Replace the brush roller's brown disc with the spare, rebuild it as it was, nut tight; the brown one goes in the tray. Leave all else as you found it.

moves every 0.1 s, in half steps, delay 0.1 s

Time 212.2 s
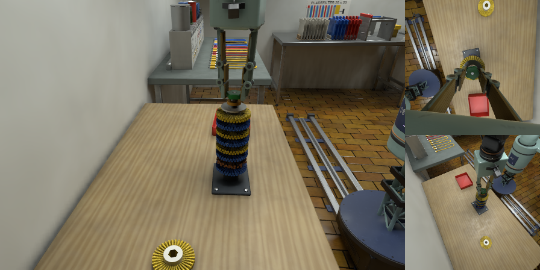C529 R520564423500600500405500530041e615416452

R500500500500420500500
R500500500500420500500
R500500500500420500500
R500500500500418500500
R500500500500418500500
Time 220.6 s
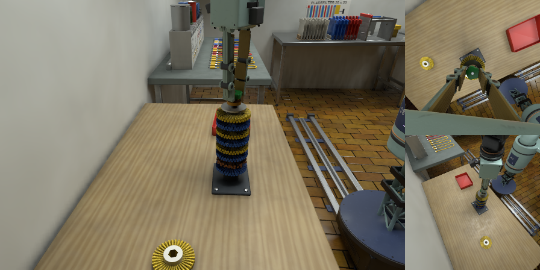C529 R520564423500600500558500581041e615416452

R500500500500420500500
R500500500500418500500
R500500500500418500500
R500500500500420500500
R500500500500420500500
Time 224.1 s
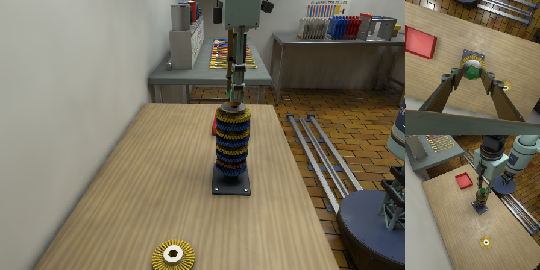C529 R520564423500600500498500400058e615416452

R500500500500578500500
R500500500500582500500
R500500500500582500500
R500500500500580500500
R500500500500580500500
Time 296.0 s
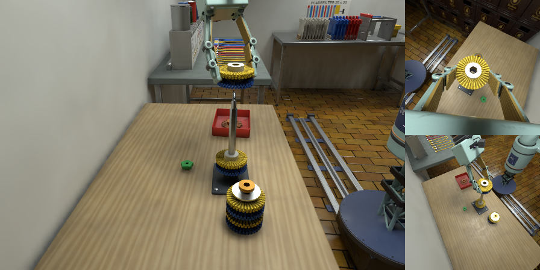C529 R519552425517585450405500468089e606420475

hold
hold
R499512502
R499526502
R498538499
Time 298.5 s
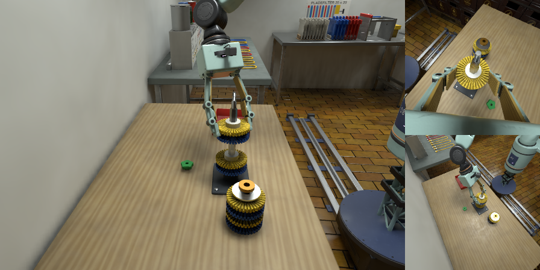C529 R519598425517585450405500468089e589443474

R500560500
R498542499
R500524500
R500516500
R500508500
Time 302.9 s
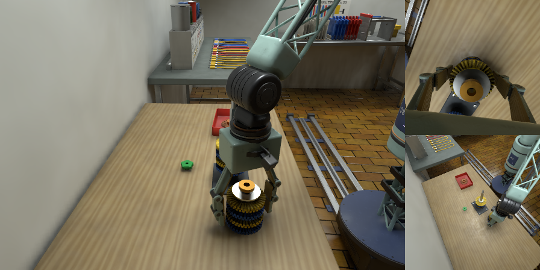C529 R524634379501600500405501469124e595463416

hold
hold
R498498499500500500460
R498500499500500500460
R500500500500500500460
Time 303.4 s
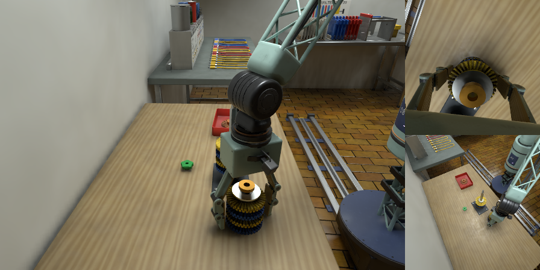C529 R524636379500600500405500469124e594463415

R502500501500500500460
R500500500500500500467
hold
hold
hold
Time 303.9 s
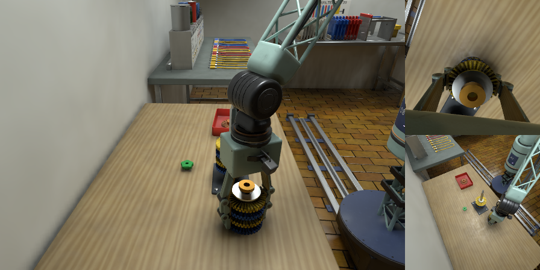C529 R524636379500600500405500468089e594463415

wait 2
R500484500
R499464502
R499430508
R500404517
R502392529
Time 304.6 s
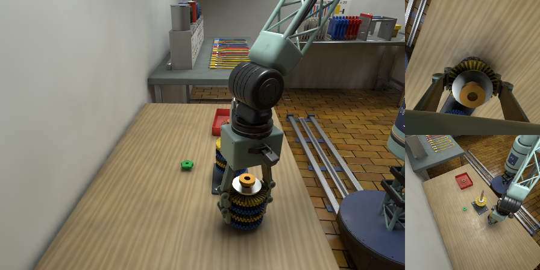C529 R524629379499600500405499468089e597458417

R500394534
R499398536
R503398539
R503398539
R500398540
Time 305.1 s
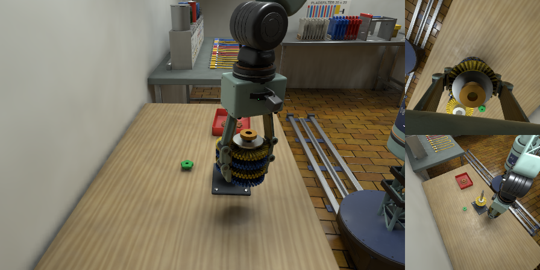C529 R525601388499600499405499469089e605438427

R501398539
R501398539
R500398540
R499398544
R496406552
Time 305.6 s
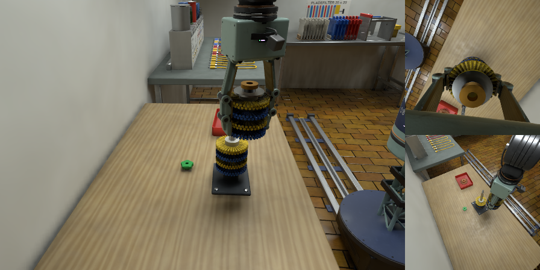C529 R525571400499600500405499468089e616418440

R489416564
R482438578
R478456583
R477478568
R485488546
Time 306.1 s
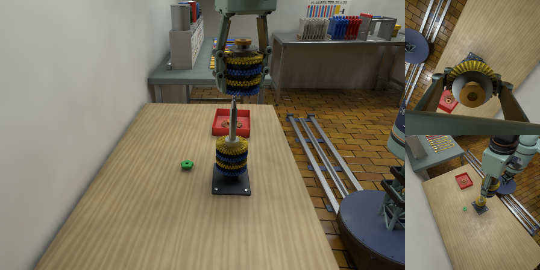C529 R521554419500600499405500468089e619412452

R492498521
hold
hold
hold
R502510501
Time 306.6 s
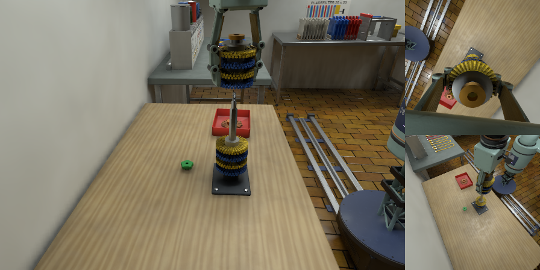C529 R519554423500600500405500469089e619412453

R502524501
R500536500
R500536500
R500536500499498502500
R500538500
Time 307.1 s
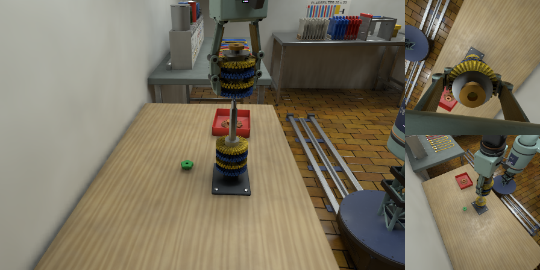C529 R520562423500600500405500468089e615415452

R500538500
R500536500
R502530501
R502526501
R500514500
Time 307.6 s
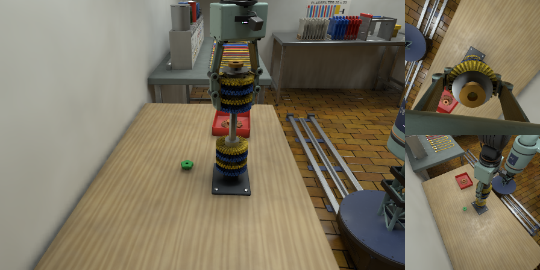C529 R520572423500600500405500468089e612419451

R500502500
hold
hold
R500510500
R500528500
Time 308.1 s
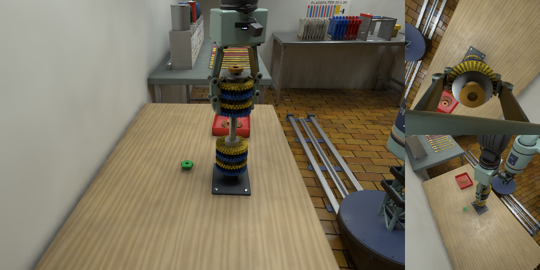C529 R520574423500600500405500468089e611420451

R500550500
R500562500
R500568500
R500564500
R500548500
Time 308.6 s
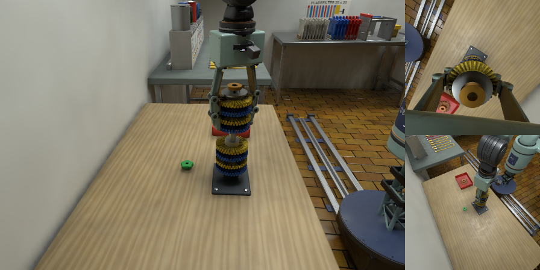C529 R520588423500600500405500468089e605427449

R500530500
R500516500
R500512500
hold
hold
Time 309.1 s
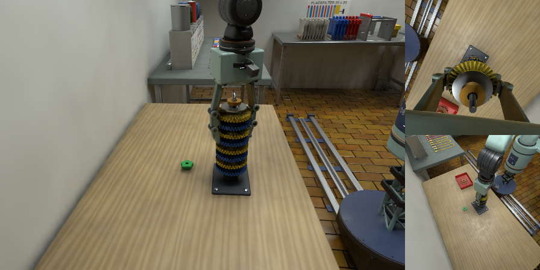C529 R520597423500600500405500468089e602431448

hold
R500504500500500500527
hold
hold
hold
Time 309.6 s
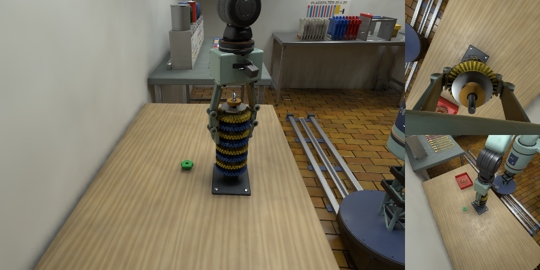C529 R519598423500600500405500468101e602431448

hold
hold
R499498502
R496494516
R489488534
R478478560
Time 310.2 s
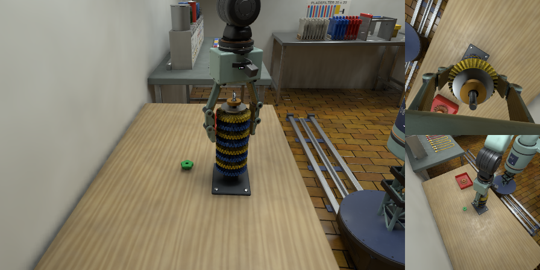C529 R518596427500600500405500468116e602431450

R470474576500500500494
R458490572
R446516553500502500483
R437550526
R430572504502500501488
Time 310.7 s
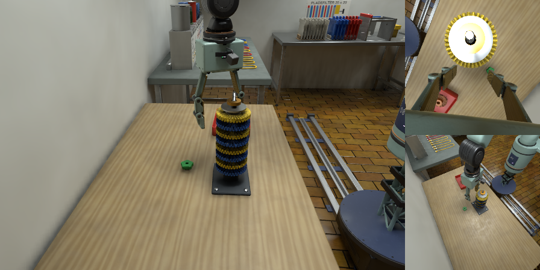C529 R508596442500600499405500468099e598433459

R429584491
R428584488501500503488
R430580487
R434578488500500506495
R450560490
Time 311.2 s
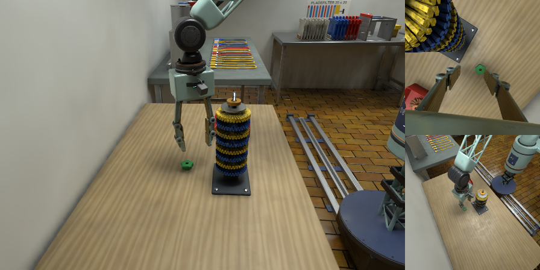C529 R489617441503600500405503468076e582459458

R467538492
R483518494
hold
hold
hold
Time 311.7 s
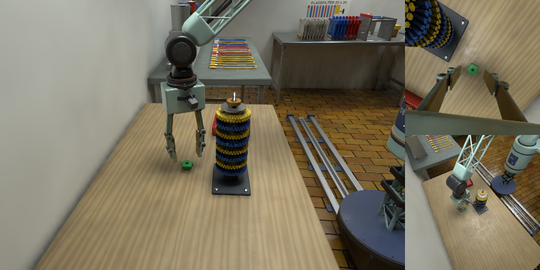C529 R483624440501600500405501468075e577471457

hold
R500500500
hold
R500506500
R500516500500502500500
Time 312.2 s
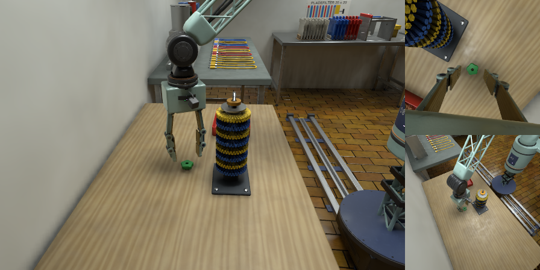C529 R483624440500600500405500468075e577470457

R500528500
R500538500500504500500
R500538500
R500532500
R500518500
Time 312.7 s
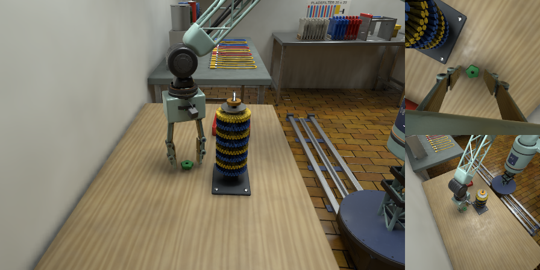C529 R483633440500600500404500471075e575475457

R500506500
R500500500
R500500500500500500460
R500500500500500500460
R500500500500500500460
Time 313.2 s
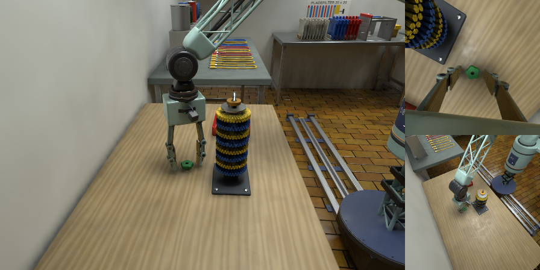C529 R483634440500600500404500471069e574477457

R500500500500500500460
R500500500500500500472
hold
hold
hold
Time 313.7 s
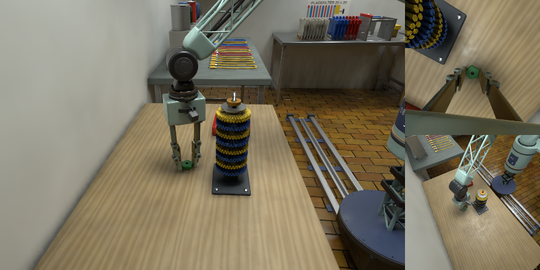C529 R483634440500600500404500471041e574477457

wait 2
R500486500500494500500
R501468498500488500500
R506438496500480500500
R510420491501470498500
R516408487501466498500
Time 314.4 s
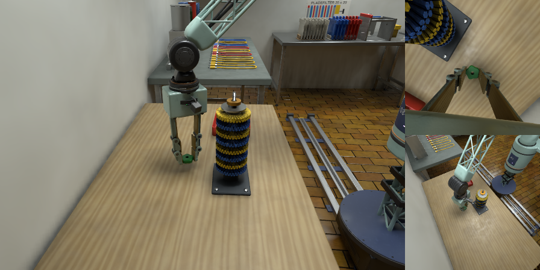C529 R484625439499600500409499459041e577471457

R520408482501464498500
R523408479501464498500
R525406479501464496500
R525408479501466496500
R525408477501466496500
